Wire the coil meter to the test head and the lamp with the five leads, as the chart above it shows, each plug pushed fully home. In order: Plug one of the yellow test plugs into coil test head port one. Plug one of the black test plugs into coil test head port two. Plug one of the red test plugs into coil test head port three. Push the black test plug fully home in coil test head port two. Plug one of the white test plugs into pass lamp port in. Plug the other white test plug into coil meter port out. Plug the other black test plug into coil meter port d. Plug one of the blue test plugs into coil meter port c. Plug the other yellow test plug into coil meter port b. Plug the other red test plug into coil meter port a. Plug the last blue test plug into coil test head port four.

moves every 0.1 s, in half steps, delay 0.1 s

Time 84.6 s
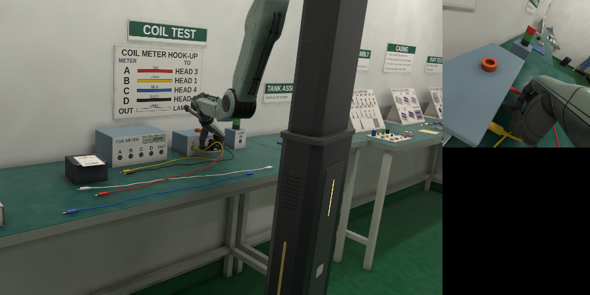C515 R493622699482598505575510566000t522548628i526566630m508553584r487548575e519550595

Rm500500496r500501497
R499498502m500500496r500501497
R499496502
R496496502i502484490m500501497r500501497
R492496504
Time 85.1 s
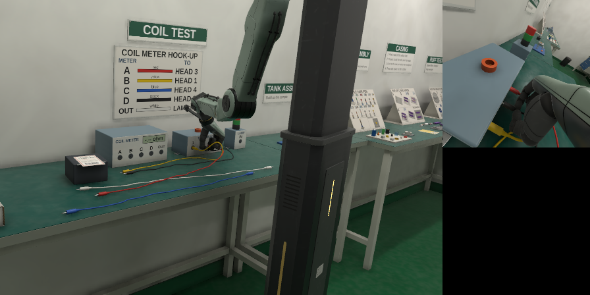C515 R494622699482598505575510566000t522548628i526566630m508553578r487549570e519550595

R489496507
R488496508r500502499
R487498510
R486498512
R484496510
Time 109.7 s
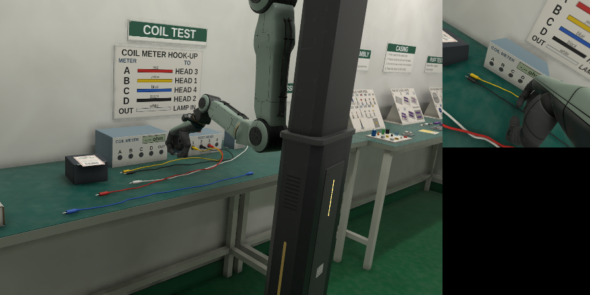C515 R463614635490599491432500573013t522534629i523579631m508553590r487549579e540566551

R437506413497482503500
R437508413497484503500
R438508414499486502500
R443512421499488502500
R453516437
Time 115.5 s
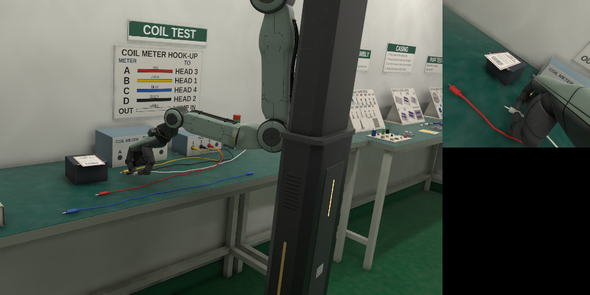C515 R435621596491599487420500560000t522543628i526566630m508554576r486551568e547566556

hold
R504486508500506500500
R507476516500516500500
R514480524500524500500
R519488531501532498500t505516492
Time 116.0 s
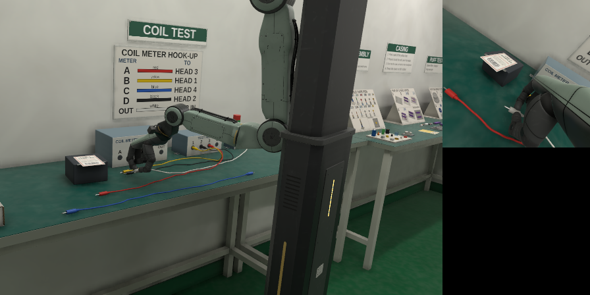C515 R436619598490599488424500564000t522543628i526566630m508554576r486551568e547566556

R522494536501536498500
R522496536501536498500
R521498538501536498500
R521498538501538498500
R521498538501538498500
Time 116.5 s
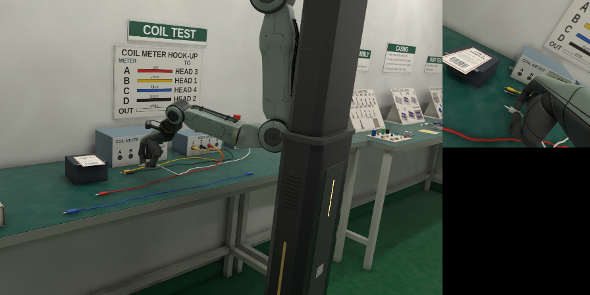C515 R441617608487599491448500586000t523543628i526566630m508554576r486551568e548566556

R520496536501536498500
R521496538501536498500
R522498536501538498500
R522498536501538498500
R520498536501536498500
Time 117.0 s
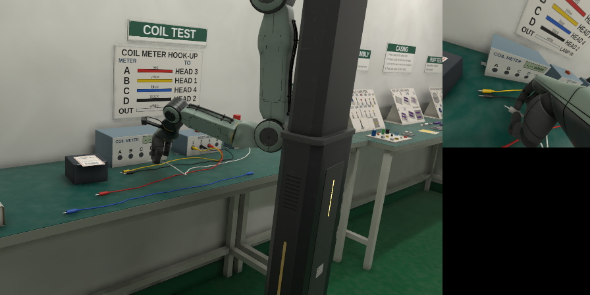C515 R447616618485599497482501598000t523543628i526566630m508554576r486551568e544567557

R520498536501536498500
R521498535501536498500
R520496536501536498500
R520498536501538498500
R520496536501538498500
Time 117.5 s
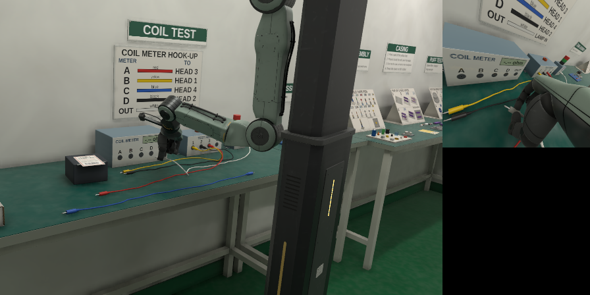C515 R453615628485599502517500599000t523543628i526566630m508554576r486551568e538567560

R521498535498536499500
R520496536498536499500
R520498536500536497500
R520496536501536498500
R520498536501538498500
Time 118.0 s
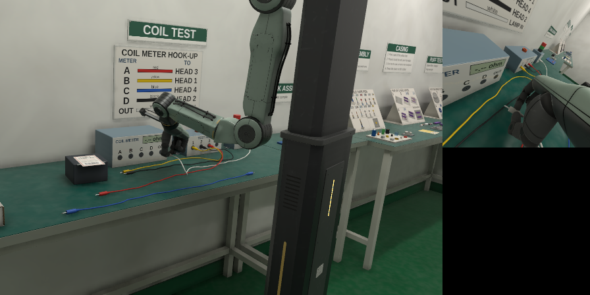C515 R459614639487599507550501587000t523543628i526566630m508554576r486551568e529567564

R520500536500536497500
R515504535500534497500
R508514535500528500500
R502524532500522500500
R497526523
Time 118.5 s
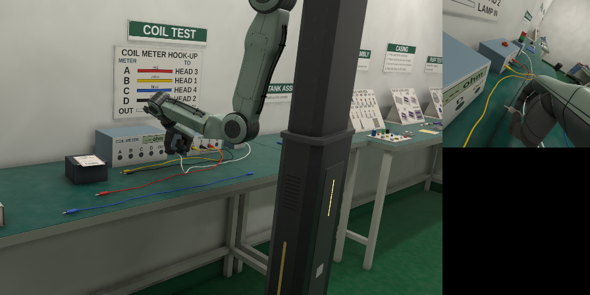C515 R463616649490599510575500566000t523543628i526566630m508554576r486551568e519566571

R494522513501504498500t505515493
R496514505
R497508503
R499504502
hold
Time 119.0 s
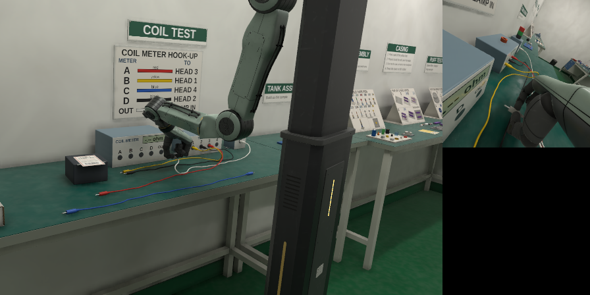C515 R462621652492599511579500561000t524543628i526566630m508554576r486551568e516565574

hold
R490500512497496500500
R477500525497494500500
R471500533498494499500
R472502531498494499500
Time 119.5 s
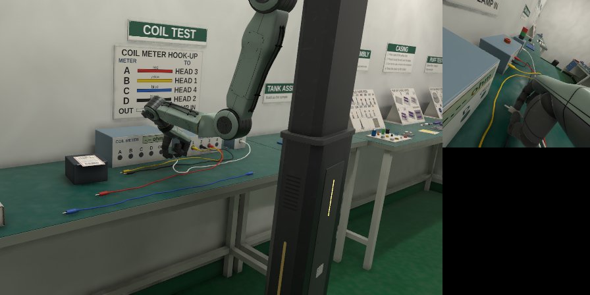C515 R460621655491599510577501563000t524543628i526566630m508554576r486551568e513564576

R480500522498496499500
R489498514
R494498508500498500500
R496500505
hold
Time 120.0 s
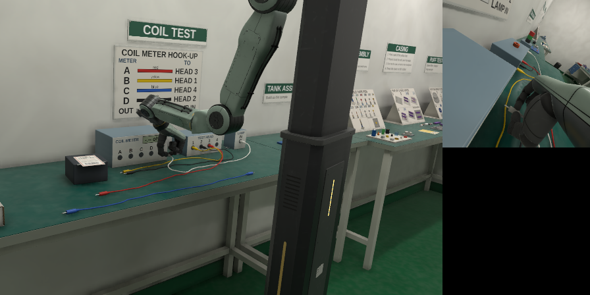C515 R455621661492599508575500566000t524543628i526566630m508554576r486551568e508562581

hold
hold
R494498508502498501500
R489498514502496501500
R489498514
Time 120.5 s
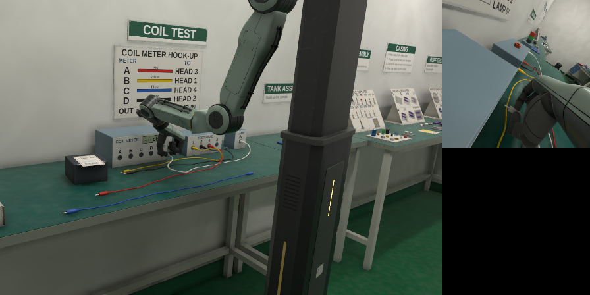C515 R454621662492599509575500567000t524543628i526566630m508554576r486551568e507562581

R492498509500498500500
R494498508
R493498505
R493500505
R493500505
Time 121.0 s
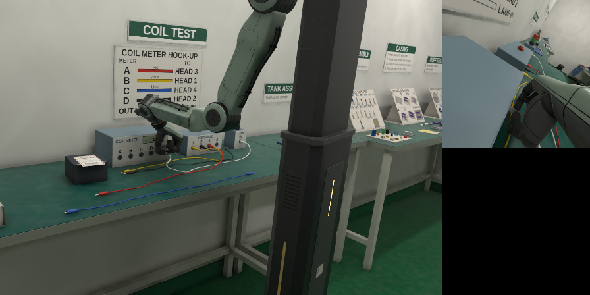C515 R452621664492599509574500568000t524543628i526566630m508554576r486551568e505561583

R492498507
R492498507
R492498507i503484490
R491498508
R490498510
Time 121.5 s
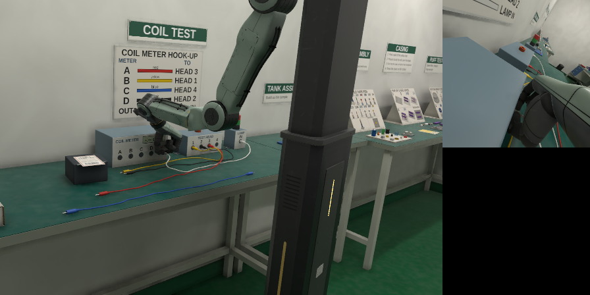C515 R451621665492599508574500568000t523543628i525566630m508554576r486551568e504560585

R491500508
R490498510
R487496510
R484496510
R483496512
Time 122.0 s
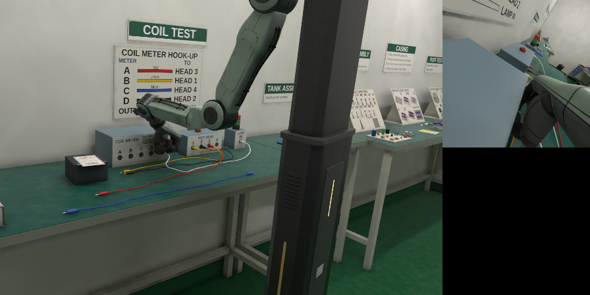C515 R450621666492599508574500568000t523543628i525566631m508554576r486551568e503559585

R483498512t502516492
R482498513
R483498515
R487500516
R486500514
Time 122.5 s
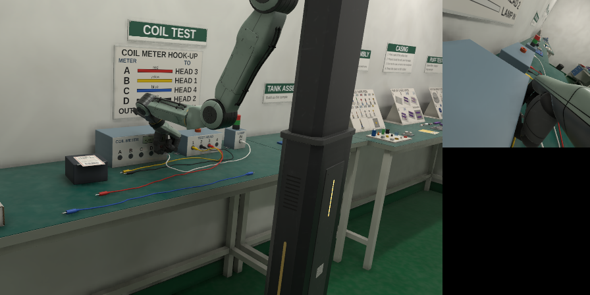C515 R449621667492599509574500567000t521543628i525566631m508554576r486551568e502559586

R487498510
R491498505
R496500499
R500500497
R501500496
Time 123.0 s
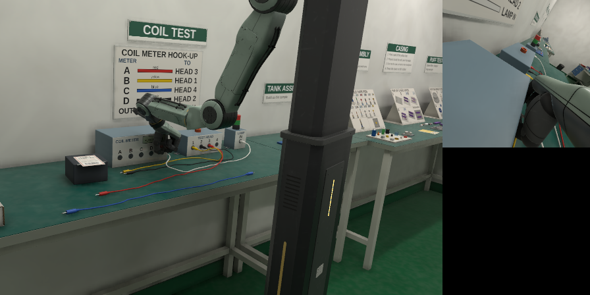C515 R449621667491599509574500568000t521543628i525566631m508554576r486551568e502559586

R503500497
hold
hold
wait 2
R497500500
R495500503
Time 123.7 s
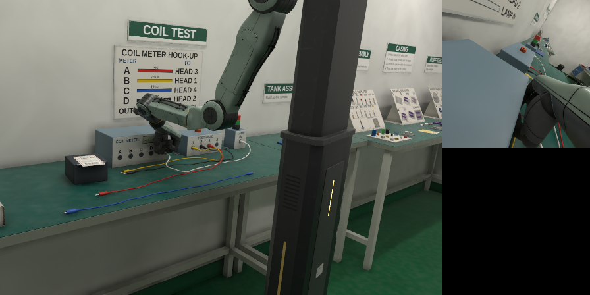C515 R450621667491599509574500568000t522543628i525566631m508554576r486551568e503559585

R493500505
R492500507
R491500508
R490500510t503515492
R488500511
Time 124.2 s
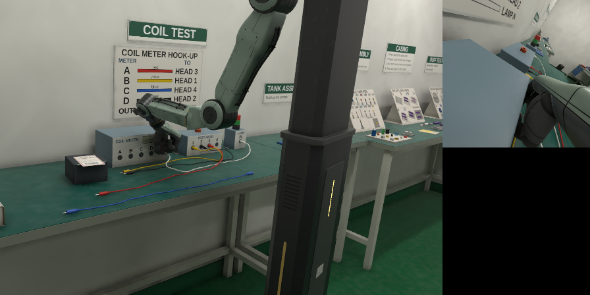C515 R450621667492599509574500568000t521543628i525566631m508554576r486551568e502559586

hold
R487500510
hold
hold
R491498505
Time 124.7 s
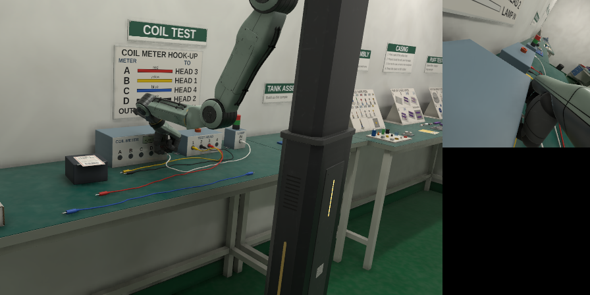C515 R449621668492599509574500567000t520543628i525566631m508554576r486551568e502559586

R493498502
R496500502
R497500500
R497500500
hold
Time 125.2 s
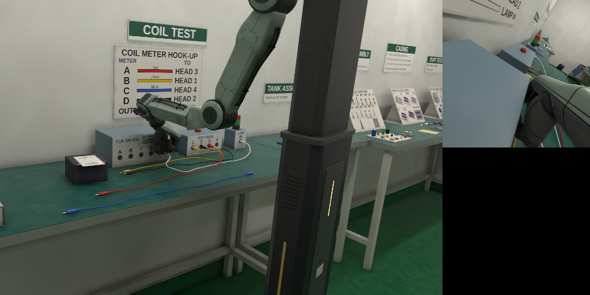C515 R449621667491599509574500568000t521543628i525566631m508554576r486551568e502559586

hold
R497500500t502508496i502492495
Rt500501500i500499500
Rt500499500i500501500
R497500500
Rt500499499i500500499
Rt500499500i500501500
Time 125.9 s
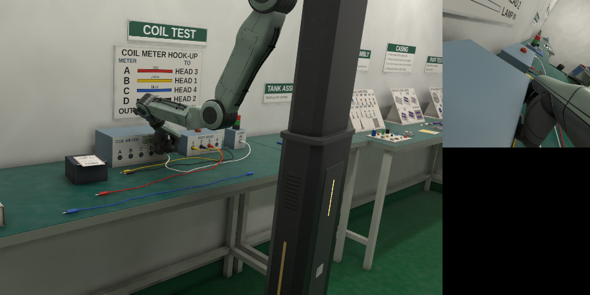C515 R449621667492599509574500568000t521541628i524568631m508554576r486551568e502559586

Rt500495500i499505499m500500501r500500501
Rt501494500i499508499m500499506r500498505
Rt501496500m500500507r501499506
Rt501500500i499502500m500500507r501499506
Rt501502501m499500507r500499506
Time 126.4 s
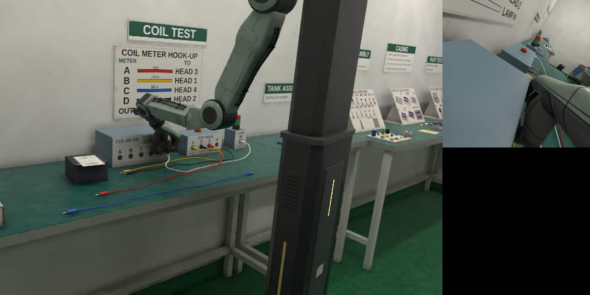C515 R449621667492599509573500568009t521536628i524575630m508553581r486550572e502559586

R501500498m499499506r500499505
R505500494502500501500i500499500r500499504
R511500486503502503500
R517502483503504503500
R517508483503504503500
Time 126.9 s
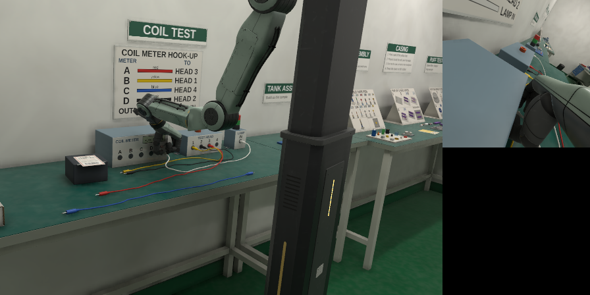C515 R450621666491599510574500567007t522538629i524575631m508552589r487548579e504560584

R510510488
hold
R500502500
Ri500498500
Rt500504500i501495500
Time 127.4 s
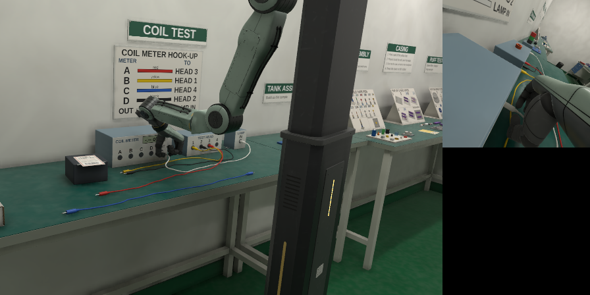C515 R453623663490599511575500566007t522538629i524575630m508552589r487548580e507562582

hold
Rt500504500i500495500
Rt500503500i500495500
Rt500503500i500495500
Rt500504500i501495500
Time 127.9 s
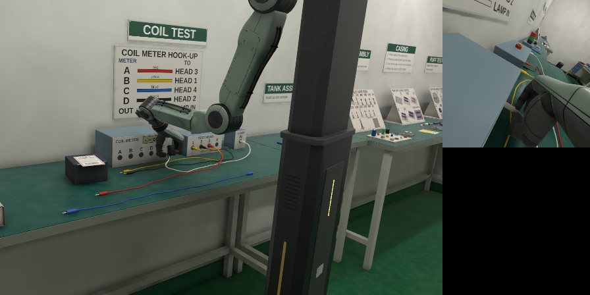C515 R453623663490599511575500566000t522542629i524568631m507552589r487548580e507562582

Rt500499500i500498500
Rt501506496i501493496m500500499r500500499
Rt502514492i503487492m501500496r500500496
Rt503518490i504483489
Rm500500496r500500496
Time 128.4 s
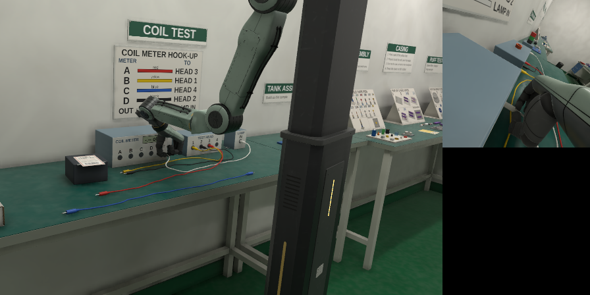C515 R453623663490599511575500566000t522545628i525564630m508552587r487548578e507562582

Rm500500496r500500497
Rm500500496r500500497
Rm500500496r500501497
Rm500500496r500501497
R499496502
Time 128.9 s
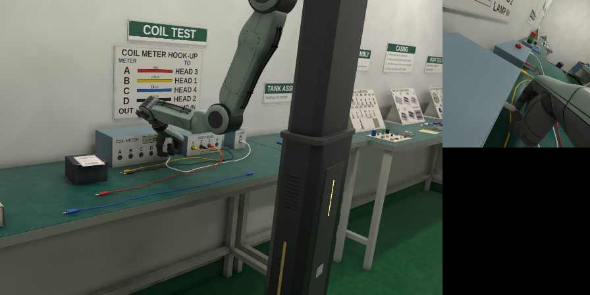C515 R453623663490599511575500566000t523545628i525564630m508552581r487549572e507562582

R496496502m500501497r500501497
R493496505
R489496507
R488496508m500501499r500502499
R487496510
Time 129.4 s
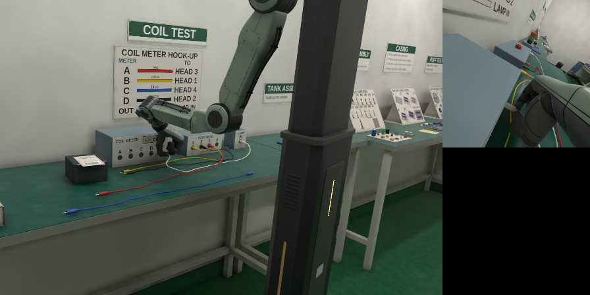C515 R452622663490599511575500566000t522546628i525564630m508553577r487550568e506561582

R486496512
R484496510
R483496512
hold
R484494513
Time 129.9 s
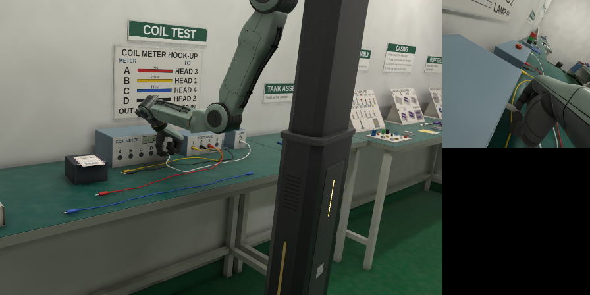C515 R452622663490599511576500566000t521546627i525565630m508554576r487552568e506561583

R485496516
R486496517
R485498516
hold
R482498513
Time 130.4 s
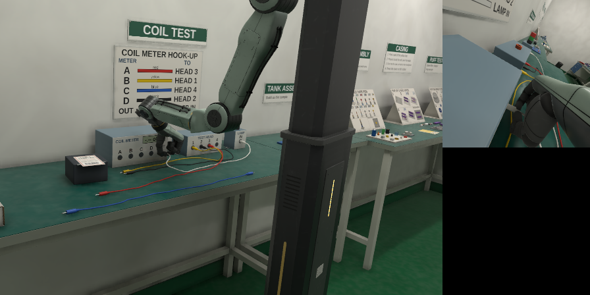C515 R452622664490599511576500566000t520546627i525565630m508554576r487552568e506561583

R479498514
hold
R482496509
R484494510
R486494512
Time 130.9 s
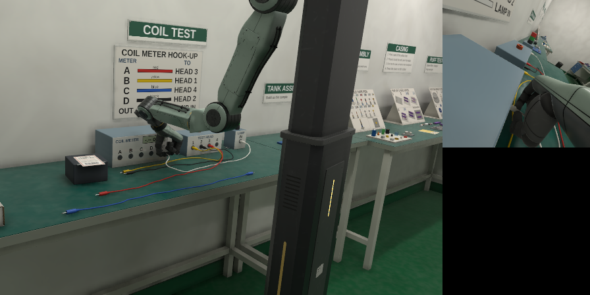C515 R451623664490599511576500565000t521546627i525565630m508554576r487552568e505561583

R491494508
R495494503
R499494502
R501496498
R503496497
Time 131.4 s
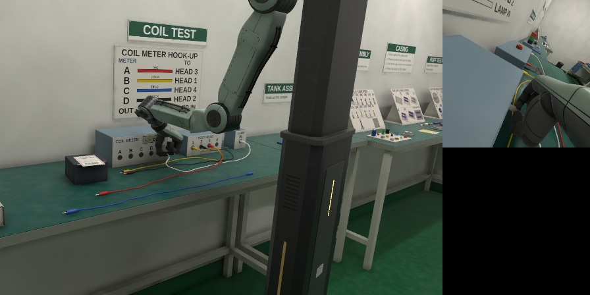C515 R452622664490599511575500566000t521546627i525564631m508554576r487552568e506561583

R504498495
hold
hold
R499498502
R496498505t502516492i503484490
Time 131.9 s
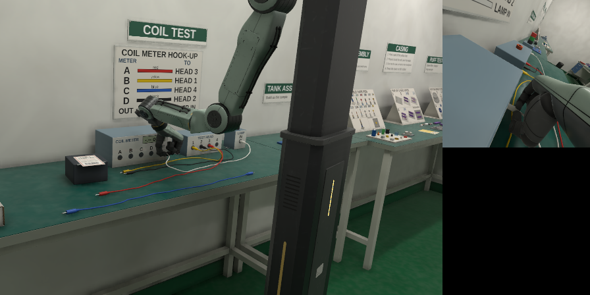C515 R452622664490599511575500566000t522546627i525564630m508554576r487552568e506561582

Rt502511494i502490493m500500502r500499502
R499498502t501501499i500501498m500498509r500497507
R500498500t501494501i499509500m500498511r500498508
R503494497t501492501i499509500m500499505r500499507
R508476491500498500500t500493501i499508500m500500503r500499506
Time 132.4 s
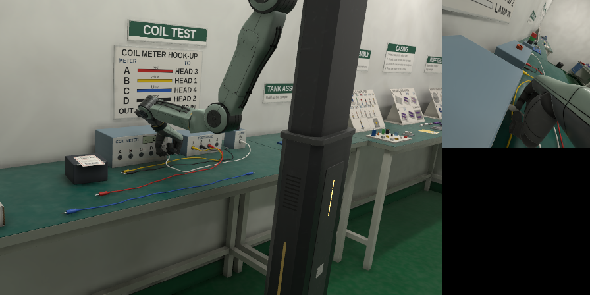C515 R452622664490599511575500566000t522544628i525568630m508552584r487549574e506561582

R509460482500494500500t500499500i500501500m500500503
R503460471500482500500t500498500i500502500m499500504
R496472463500472500500t500497500i500502500
R489486463500466500500
R484496466500464500500
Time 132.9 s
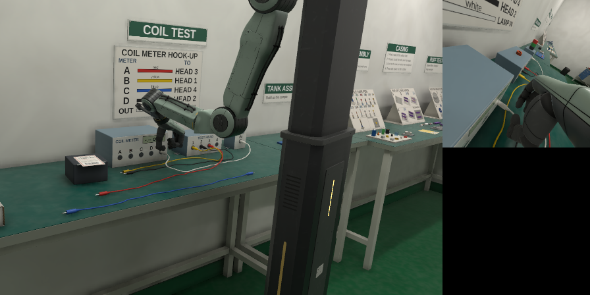C515 R452614658488599510566500575008t522537628i524576630m508552589r487548580e512564577

R481502467500464500500
R482502468500464500500
R482502468500464500500
R484502466499464502500
R484500466499466502500
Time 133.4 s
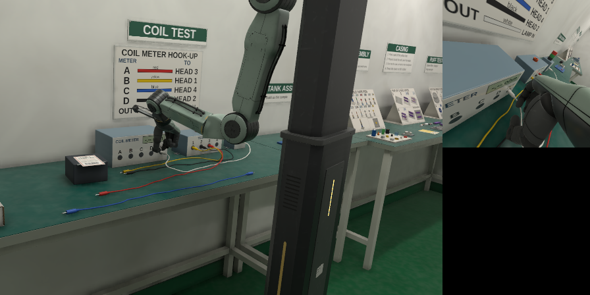C515 R447613649486599506537500593010t522535628i524577630m507552589r487548580e521566570

R482500468500466503500
R482502468502464501500
R482502468500464500500
R481500467499464502500
R481500467499464502500
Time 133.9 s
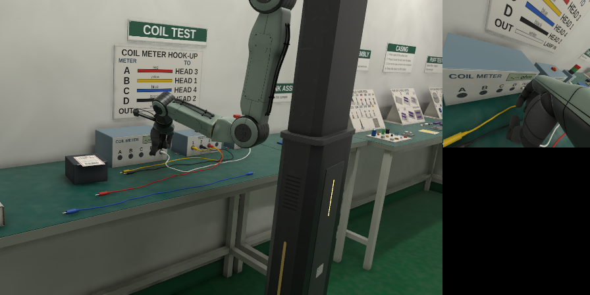C515 R442614639485599501504500600010t522535628i524577630m507552589r487548580e528567565

R482500468500464500500
R482502468500464500500
R484502469499466502500
R484504472499468502500
R486512476499474502500
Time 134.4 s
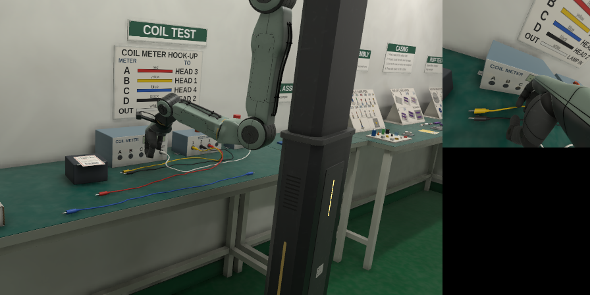C515 R437614630486599496470500595010t522535628i524577630m507552589r487548580e533567562

R488520480499480502500
R494524488499488502500
R499522494500494500500
R500516497
R500510500
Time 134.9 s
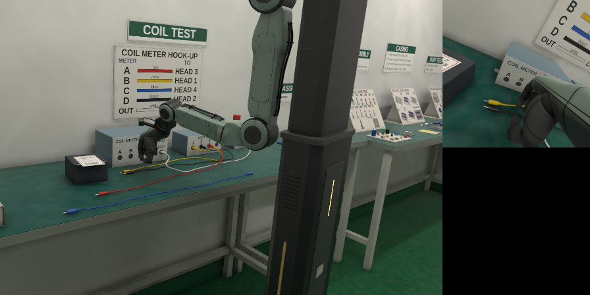C515 R435619626486599493454500589010t522535628i524577630m507552589r487548580e535567561

hold
hold
hold
R479510488
R462522477
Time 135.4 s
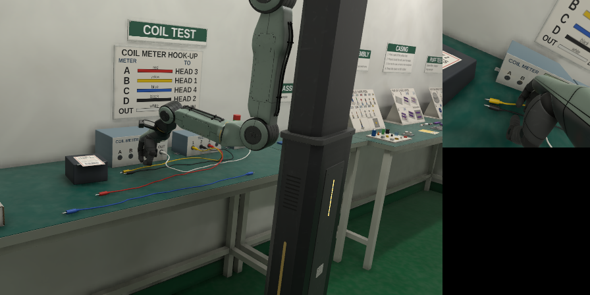C515 R435620625486599493454500589010t522535628i524577630m507552589r487548580e535567561

R465534480
R480538486
R495528491
R508516491
R512506489
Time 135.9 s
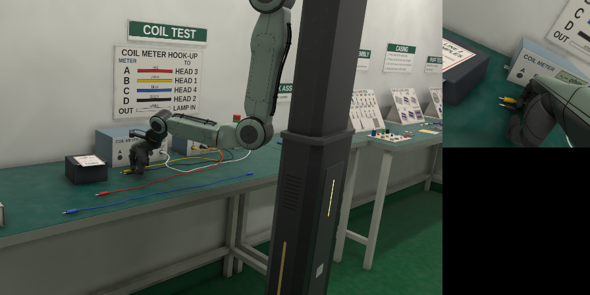C515 R429628621487599493454500589010t522535628i524577630m507552589r487548580e531567563

R513502487
R511500486
R511500486
R514502486
R513500487
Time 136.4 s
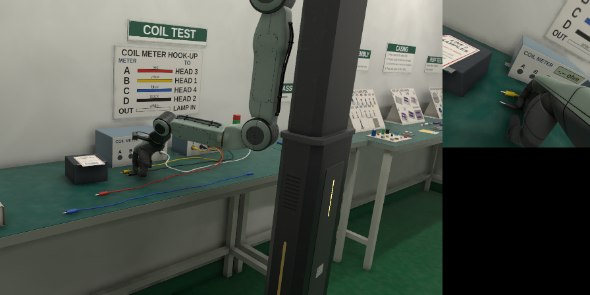C515 R432629617486599493454500589010t522535628i524577630m507552589r487548580e535567561

R513500487
R513500487
R513502484
R511500486
R510494490
